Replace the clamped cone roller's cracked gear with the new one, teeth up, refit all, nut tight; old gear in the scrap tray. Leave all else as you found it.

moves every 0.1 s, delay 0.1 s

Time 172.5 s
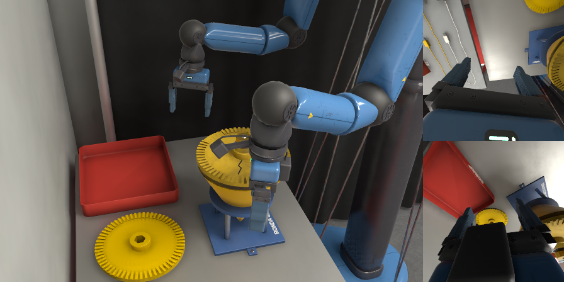C535 R479672537494599490598504482094e555625576 L517653411493600494512507599094e580621461

hold
R501496508500498502500 L499500505499503500500
R503491521501495506500 L496500513498507501500
R505486534502493509500 L494499522497512502500
R505482543503491511500 L493498528497515503500
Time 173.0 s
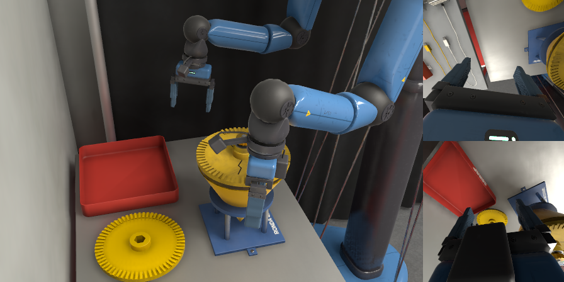C535 R480669543489599491599510487094e558626578 L516653414491599493520509598094e581622463

R506481548505489512500 L493499531496517503500
R507482549506489511500 L492499531496517503500
R506483549508488508500 L491500530496517503500
R506485550510487506500 L491500530496517503500
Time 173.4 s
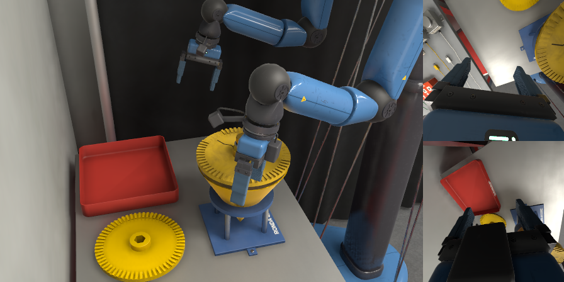C535 R483661564473596494596527504094e571628585 L513652428485598490543516589094e585624470

R506486551510487505500 L491499529496517503500
R507485551510486503500 L492499529497517503500
R507483550510486501500 L493498530497518502500
R507482548509486500500 L494497529496518502500
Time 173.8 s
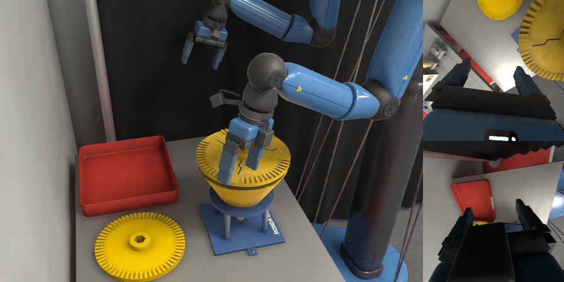C535 R486654586467595502591531529094e579628586 L509652441478597489564523573094e590626475

R505484540508488499500 L494497528497517502500
R503487530506491498500 L495498527497517502500
R502492518504495498500 L496497526497518502500
R501496507 L496496526497518502500
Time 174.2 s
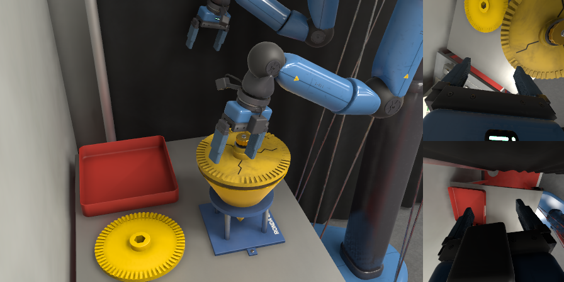C535 R488647602468595505585526546094e577628586 L506651454472595490581529551094e593627479

R500499501 L497495526497517502500
R500500500500500500500 L498495525497517501500
L499495524497518501500
L500494524497518501500
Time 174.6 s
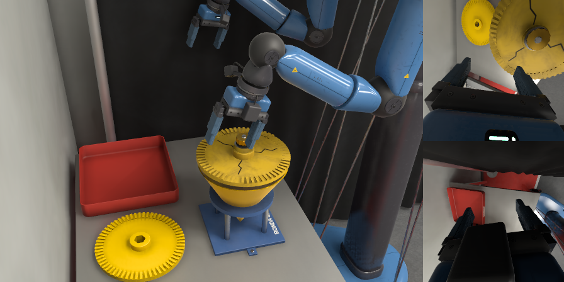C535 R488647603468595506585525547094e576628586 L505649465468594494591533526094e595627481

L500494523498517500500
L500493523498518500500
L501493523497518501500
L502493523497517501500
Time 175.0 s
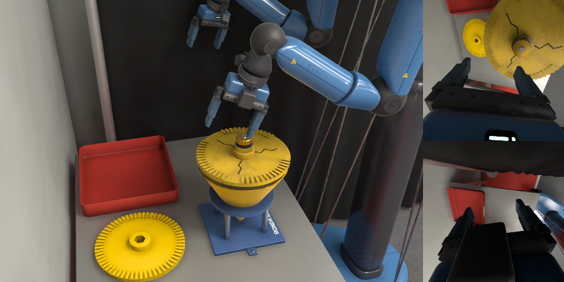C535 R488647603468595506585525547094e576628586 L505646476466594499594534499094e596627482

L501493523497517500500
L501494523497518500500
L501495523497518500500
L501496524497518500500
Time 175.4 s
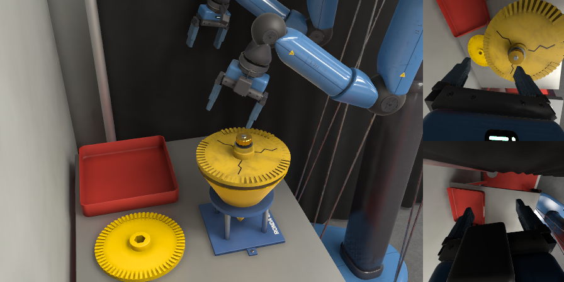C535 R488647603468595506585525547094e576628586 L506643486465594503590534472094e596627483

L501497525497518500500
L501498526497517500500
L502499526497517500500
L502500527497518500500
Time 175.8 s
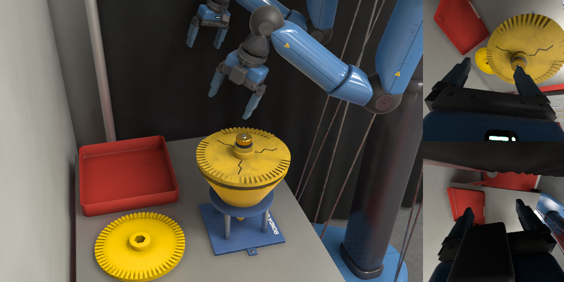C535 R488647603468595506585525547094e576628586 L506642497467594507579532447094e595627484

L501501528497518500500
L501502528497517501500
L502503528496517501500
L502504529496518500500
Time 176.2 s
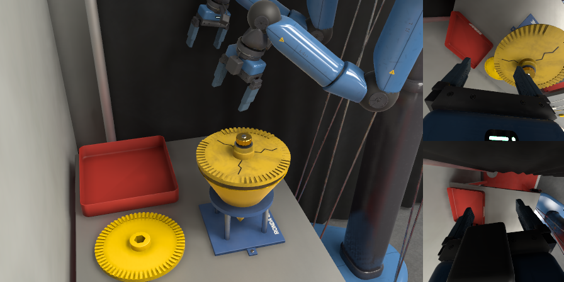C535 R488647603468595506585525547094e576628586 L507643510469594511561529426094e593627486

L501504529496518500500
L501505530496517500500
L502506530496517500500
L502506530496517500500
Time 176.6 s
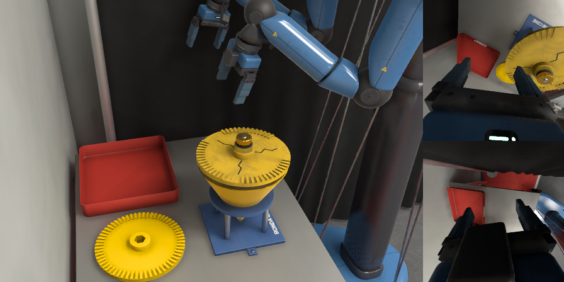C535 R488647603468595506585525547094e576628586 L507645523472595512538523411094e590626489

L501506530497517500500
L502506529497517500500
L502506524497514500500
L501504519497511500500
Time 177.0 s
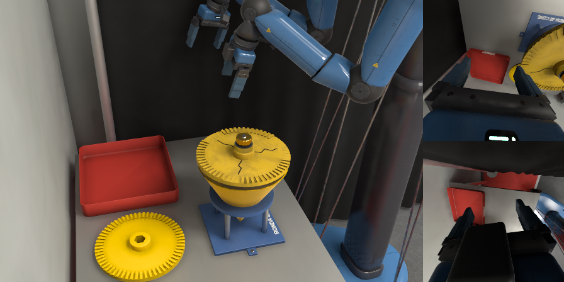C535 R488647603468595506585525547094e576628586 L508648536475596514514517403094e587625493

L501502512499507500500
hold
hold
hold
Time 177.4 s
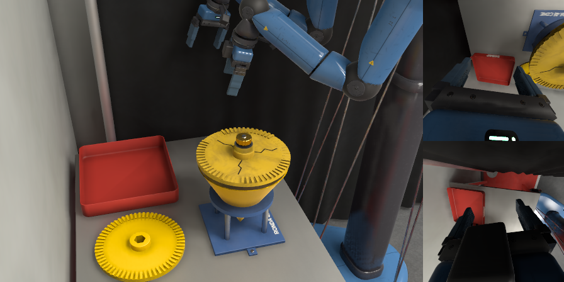C535 R488647603468595506585525547094e576628586 L508649540476596514506516401094e586625495

hold
B500500501
B501500508
B502499521
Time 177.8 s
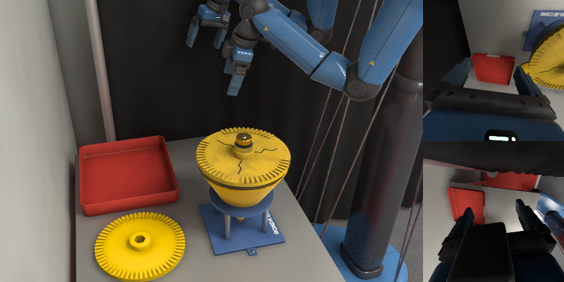C535 R488647603468595506584525547094e576628586 L508649540476596514506516401094e586625495

B503498534
L499500499 B504497546
B505497557
B506496564
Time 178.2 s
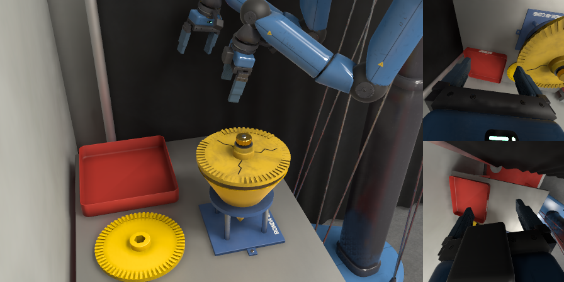C535 R480647588468595502578525557094e571628583 L507649528475596511518516403094e589625493

B506496570
B506496573
B506496572
B507496569
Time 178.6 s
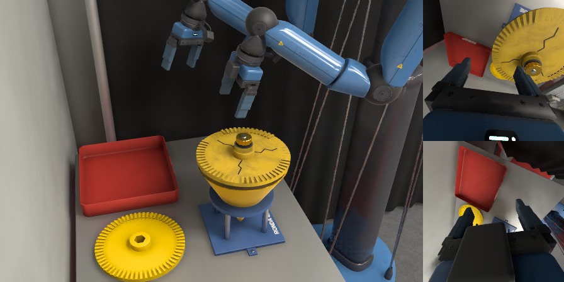C535 R469647559468595495564525572094e559628574 L509649507473596505538516409094e596625490

B506497564
B505497556
L500500500499500500500 B504497546
B503498533
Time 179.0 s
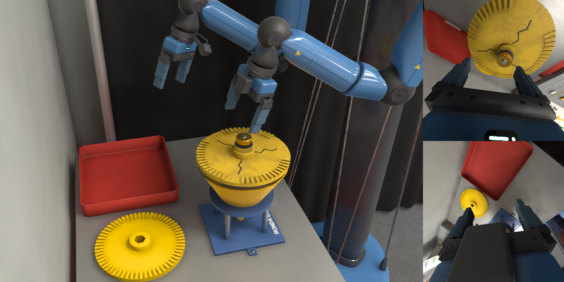C535 R465647533470595490550525583094e551628564 L514649488473596500555516418094e603625489

B501499520
hold
L501499501
hold
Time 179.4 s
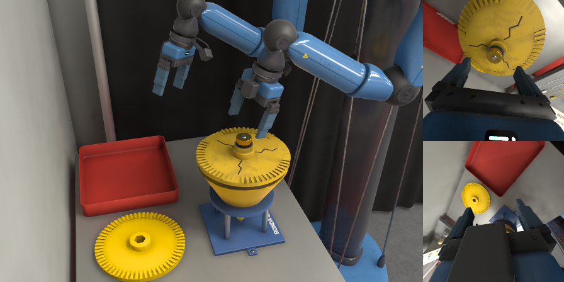C535 R465647526470595488545525586094e548628560 L517649484473596498559515421094e606625489

hold
hold
L500503500500503497471
L499507501500506493500
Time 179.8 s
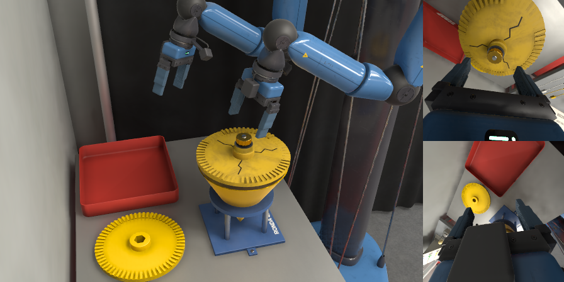C535 R465647526470595488545525585094e549628560 L517649484473596498558515420094e606625489

L499509501499509490500
L499511502499511488500
L499511502499511488500
L499510501499510489500
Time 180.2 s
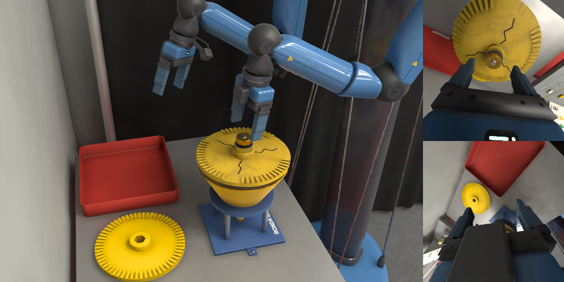C535 R465647526470595488545525585094e549628560 L516654485489599500548506412071e599622489

L499511500499507492500
L500512500500504495500
L501514500500502497500
L501514500500501499500
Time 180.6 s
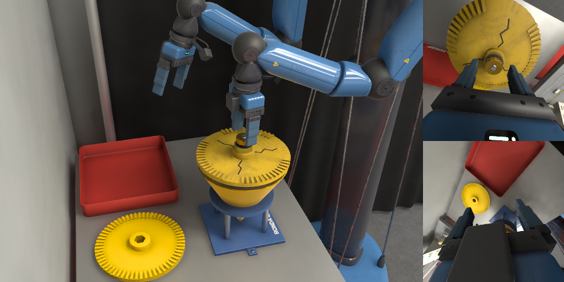C535 R465647526470595488545525585094e549628560 L516659485500600500539500408065e593620489

L500509500
hold
hold
L500499500500500500461
hold
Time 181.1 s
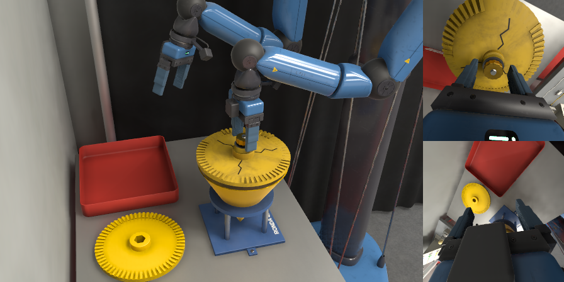C535 R465647526470595488545525585094e549628560 L516662485500600500539500408065e594620489

hold
hold
hold
hold
hold
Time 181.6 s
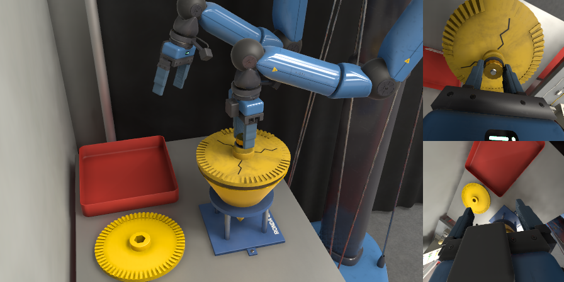C535 R465647526470595488545525585094e548628560 L516662485500600500539500408038e594620489

hold
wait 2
L500500500500480500500
L500500500500459500500
L500500500500452500500
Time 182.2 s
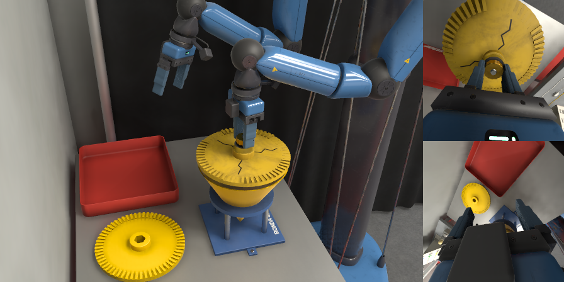C535 R465647526470595488545525585094e548628560 L516662485500600500549500413037e594620489

L500500500500451500500
L500500500499451500500
L500500500499452500500
L501500500500452500500
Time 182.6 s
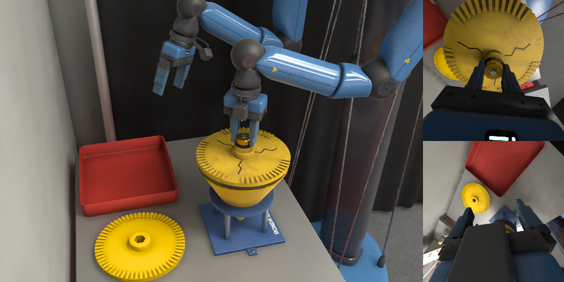C535 R465647526470595488545525585094e549628560 L516662485500600500595500469037e594620489

L501500500499452500500
L501500500499452500500
L501500500500452500500
L501500500500452500500
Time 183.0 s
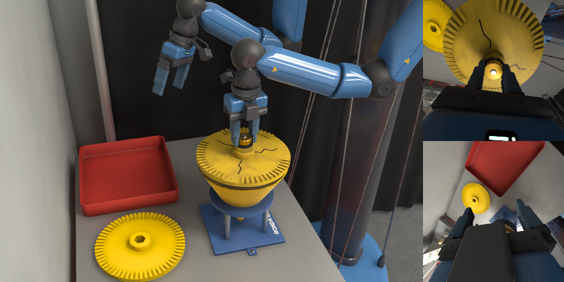C535 R465647526470595488545525585094e548628560 L516662485500600500591500541037e594620489

L501500500500452500500
L501500500500452500500
L501500500500455500514
L501501500500473500500
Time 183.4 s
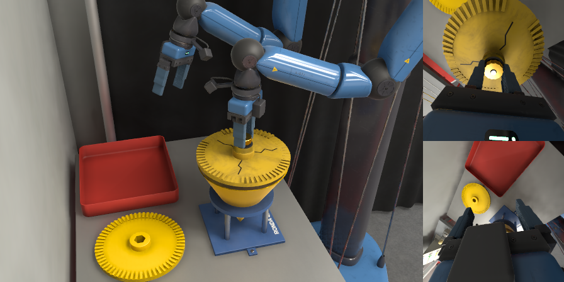C535 R465647526470595488545525585094e548628560 L515662485500600500540500592037e594620489

L501501500500491500500
hold
L500499500500504500500
L500499500500523500500
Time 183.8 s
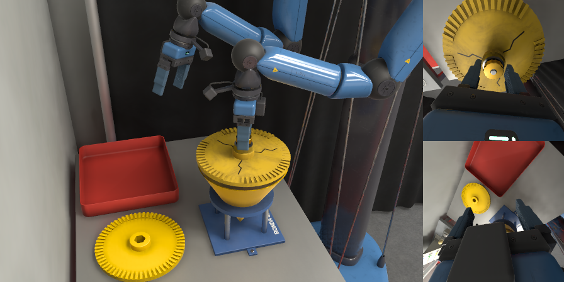C535 R465647526470595488545525585094e549628560 L516662485500600500516500599051e594620489

L500499500500544500500
L500500500500553500500
L500500500500554500500
L500500500500554500500
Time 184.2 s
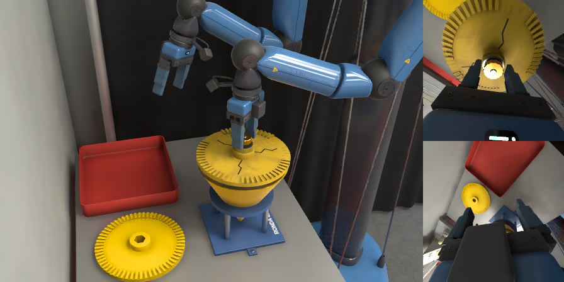C535 R465647526470595488545525585094e549628560 L516662485500600500566500575051e594620489

L500499500500554500500
L500499500500555500500
L500500500500555500500
L500500500500554500500
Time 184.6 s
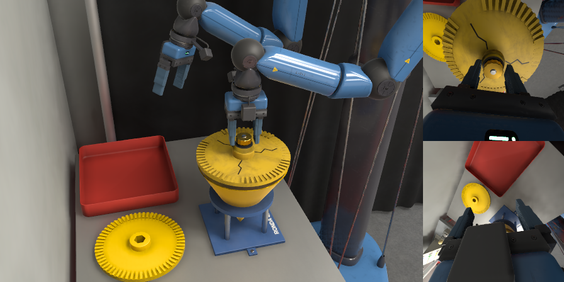C535 R465647526470595488545525585094e548628560 L516662485500600500600500501051e594620489

L501500500500554500500
L501500500500555500500
L500500500500554500500
L500500500500554500500
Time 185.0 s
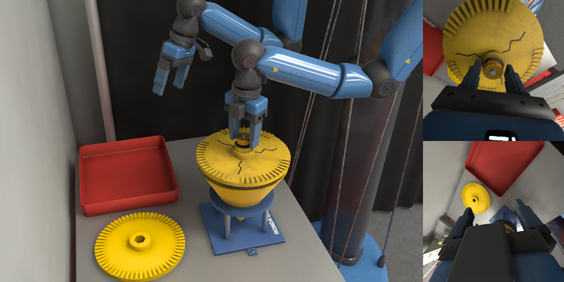C535 R465647526470595488545525585094e548628560 L516662485500600500568500426051e594620489

L500499500500555500500
L500499500500555500500
L500500500500554500500
L500500500499554500500
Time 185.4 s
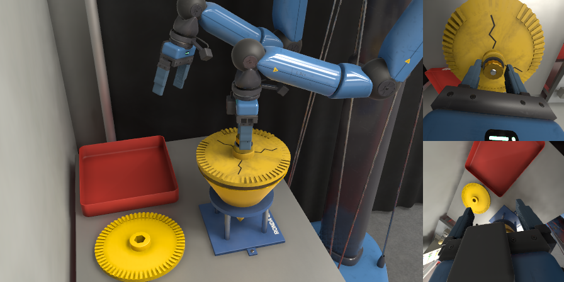C535 R465647526470595488545525585094e548628560 L516662485500600500491500400051e594620489

L500500501499554500500
L500500501500555500500
L500500500500555500500
L500499499500554500500
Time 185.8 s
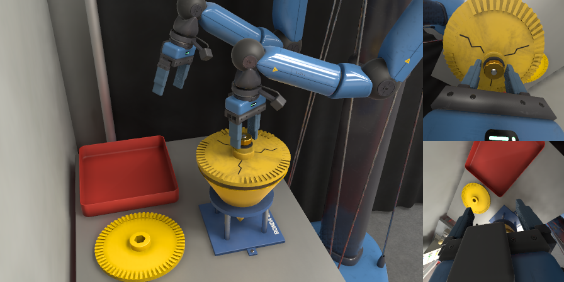C535 R465647526470595488545525585094e548628560 L516662485500600500420500440051e594620489

L500499500500554500500
L500500500500554500500
L501500500500554500500
L501500500500555500500
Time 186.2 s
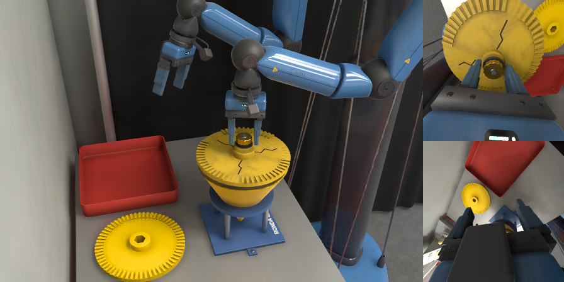C535 R465647526470595488545525585094e549628560 L516662485500600500402500519051e594620489

L500500500500555500500
L500500500500554500500
L500499500500550500500
L500499500500531500500
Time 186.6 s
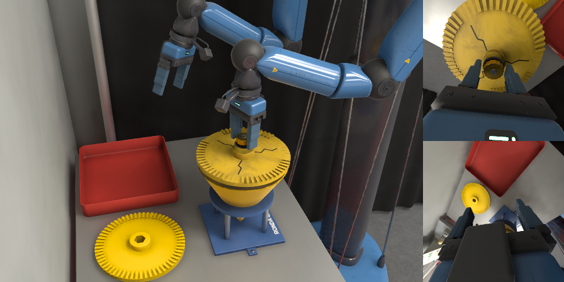C535 R465647526470595488545525585094e548628560 L516662485500600500448500586051e594620489

L500500500500511500500
hold
L500500500500500500476
hold
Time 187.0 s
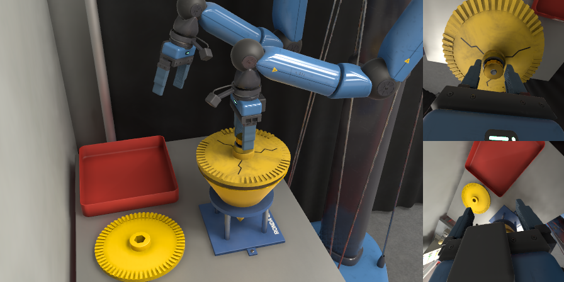C535 R465647526470595488545525585094e548628560 L516662485500600500474500597051e594620489

hold
hold
hold
hold
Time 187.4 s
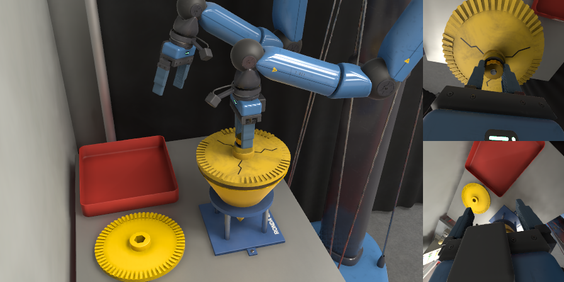C535 R465647526470595488545525585094e549628560 L516662485500600500474500597037e594620489

L501499500500496500500
L501499500500476500500
L501499500500456500500
L501500500499448500500
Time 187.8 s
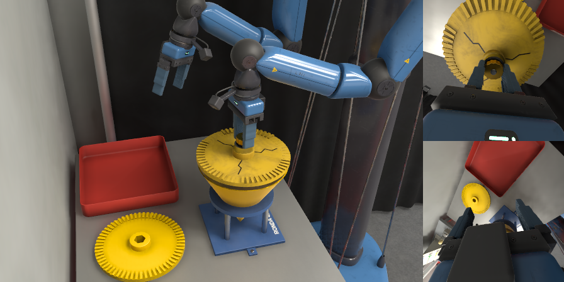C535 R465647526470595488545525585094e548628560 L516662485500600500451500587037e594620489

L501500500499446500500
L501500500500445500500
L501500500500445500500
L501500500500446500500
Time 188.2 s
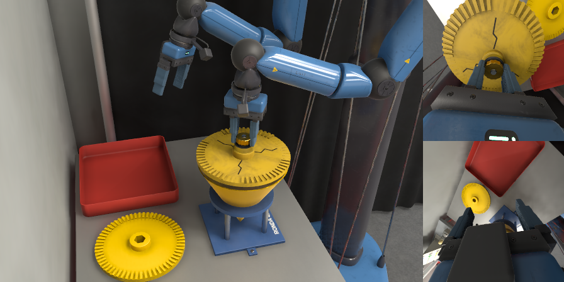C535 R465647526470595488545525585094e548628560 L516662485500600500403500522037e594620489

L501500500500446500500
L501500500500445500500
L501500500500445500500
L501500500500446500500
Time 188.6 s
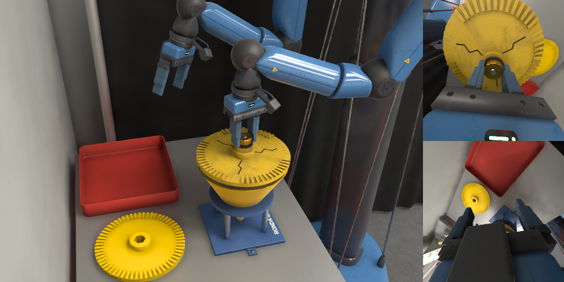C535 R465647526470595488545525585094e548628560 L516662485500600500418500443037e594620489

L501500500500446500500
L501500500500445500500
L501500500500445500500
L501500500500446500500
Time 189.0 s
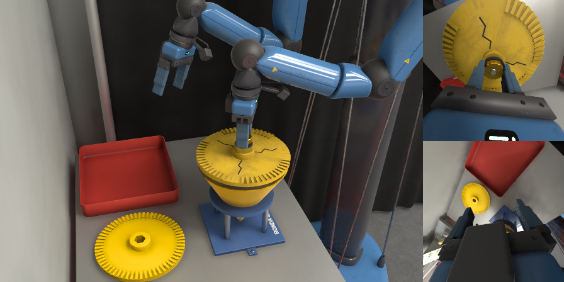C535 R465647526470595488545525585094e549628560 L516662485500600500488500401037e594620489

L501500500500446500500
L501500500500445500500
L501500500500445500500
L501500500500446500500
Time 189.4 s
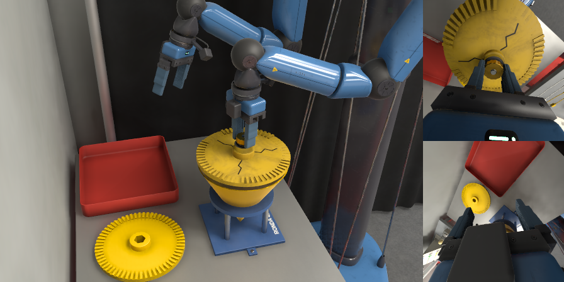C535 R465647526470595488545525585094e549628560 L516662485500600500565500424037e594620489

L501501500500446500500
L501501500500445500500
L501501500500445500500
L501501500500446500500
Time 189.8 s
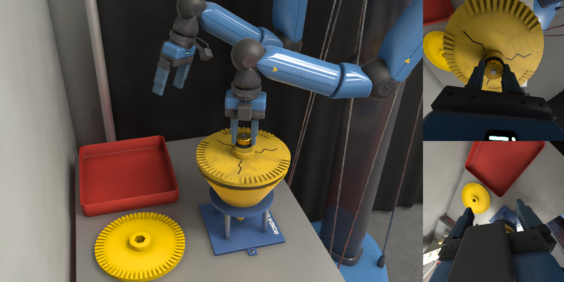C535 R465647526470595488545525585094e549628560 L516662485500600500600500498037e594620489

L501501500500446500500
L501501500500445500500
L501501500500445500500
L501501500500446500500
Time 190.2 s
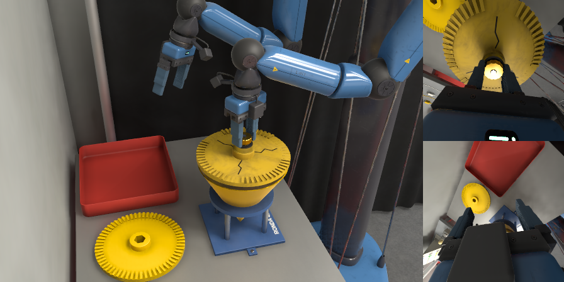C535 R465647526470595488545525585094e549628560 L516662485500600500569500573037e594620489

L501501500500449500513
L501501500500469500500
L501501500500489500500
hold
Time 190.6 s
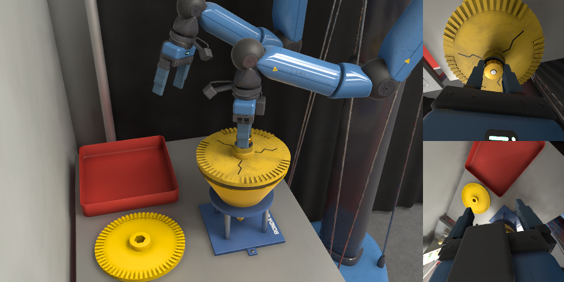C535 R465647526470595488545525585094e549628560 L516662485500600500517500599047e594620489

hold
L499499500500501500500
hold
L500500500
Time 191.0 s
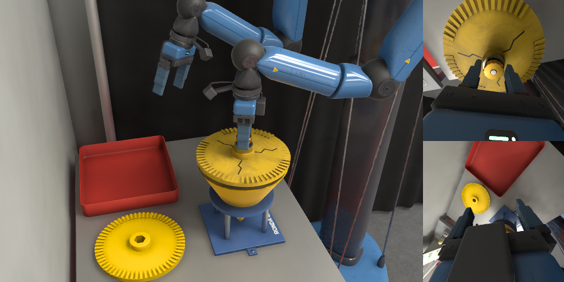C535 R465647526470595488545525585094e549628560 L516662485500600500516500599050e594620489

hold
L500500500500504500500
L500499500500523500500
L500499501500544500500
L500500501500553500500
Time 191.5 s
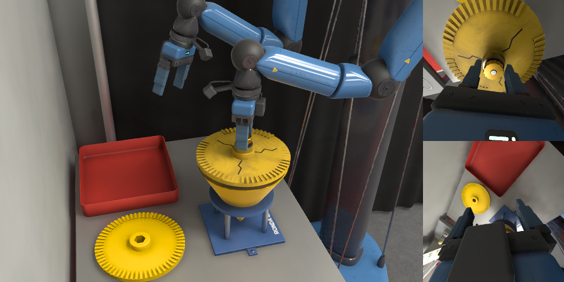C535 R465647526470595488545525585094e548628560 L516662485500600500531500595050e594620489

L500500500500554500500
L500500500500554500500
L501500500500554500500
L501500500500554500500
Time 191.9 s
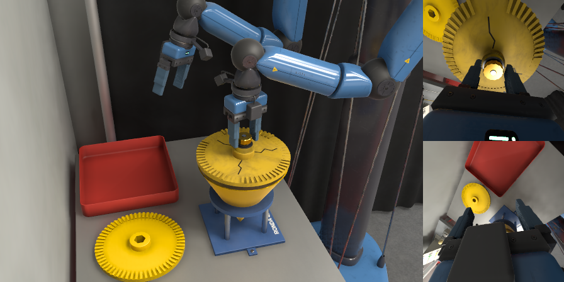C535 R465647526470595488545525585094e548628560 L516662485500600500591500542050e594620489

L500500500500554500500
L500499500500555500500
L500499500500555500500
L500500500500554499500
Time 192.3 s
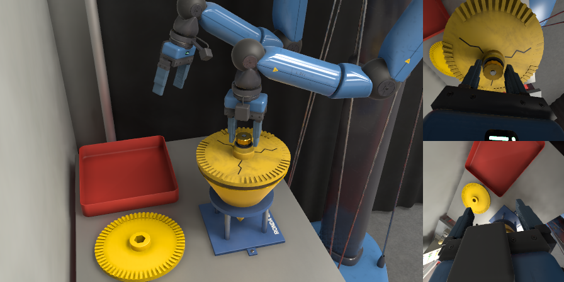C535 R465647526470595488545525585094e548628560 L516662485500600500592500461050e594620489

L500500500500554499500
L500500500500555500500
L500500500500554500500
L501500500500554500500
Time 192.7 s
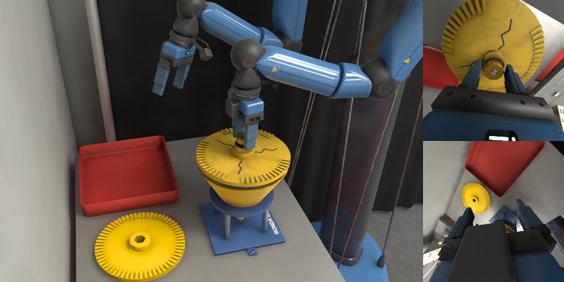C535 R465647526470595488545525585094e549628560 L516662485500600500532500405050e594620489

L500499500500554500500
L500500500500554500500
L500500500500555500500
L500500500500555500500
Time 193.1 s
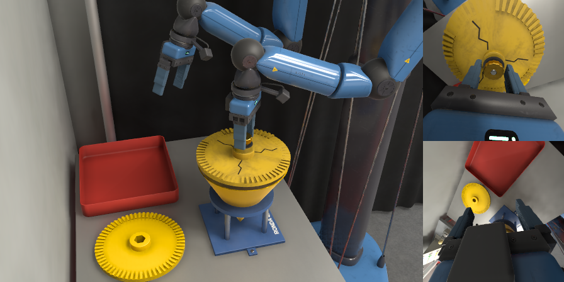C535 R465647526470595488545525585094e548628560 L516662485500600500452500412050e594620489

L500499500500554500500
L500499500500554500500
L500500500500554500500
L501500500500554500500
